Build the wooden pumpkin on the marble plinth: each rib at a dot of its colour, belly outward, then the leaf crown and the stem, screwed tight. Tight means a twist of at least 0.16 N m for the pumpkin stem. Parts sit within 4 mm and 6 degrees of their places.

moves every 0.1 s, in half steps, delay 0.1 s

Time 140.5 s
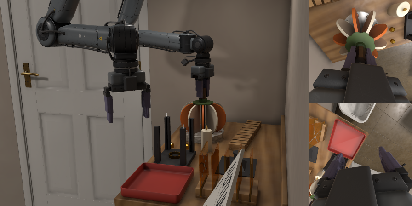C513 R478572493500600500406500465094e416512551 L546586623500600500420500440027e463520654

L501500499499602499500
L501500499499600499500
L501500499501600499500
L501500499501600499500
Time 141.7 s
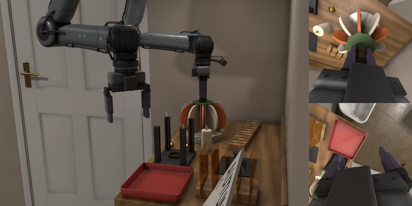C513 R478572492500600500406500465094e416512551 L546586623500600500515500599027e470522647

L500498500500602500500e502502496
L500498500500588500500
L500498500500548500500
L500498500500514500500
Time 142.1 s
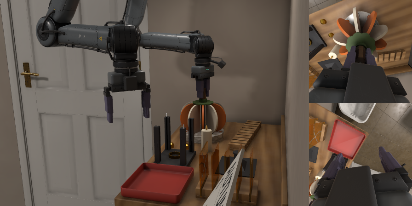C513 R478571492500600500406500465094e416512551 L546586623500600500575500567027e471523646

hold
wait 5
L500496500500500500510
L500496500500500500509
hold
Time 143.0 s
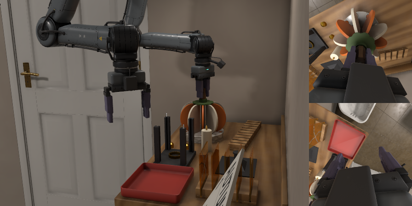C513 R478571492500600500406500465094e416512551 L546586623500600500576500565027e471523646

L500498500
hold
hold
L500500500500486500500
